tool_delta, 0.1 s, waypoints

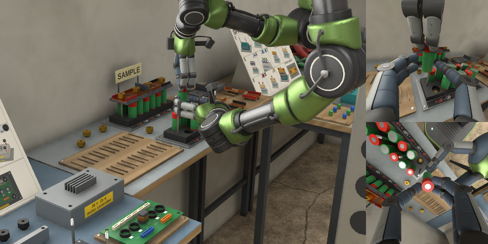R 8 432 1383, 0 100 0, 32 0 -95, 17, tips 0 -18 145, 12 17 147, -12 16 147. L 19 474 1363, -59 0 81, 81 1 59, 34, tips 0 26 146, 12 -25 147, -12 -25 147. Base. Camera 1463, 1 37 93, 100 -2 0

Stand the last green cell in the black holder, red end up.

R519483497500500500486t500512495i500491496m500490496 L507460472491502523499t500500500i500499500m500500500 B500500500
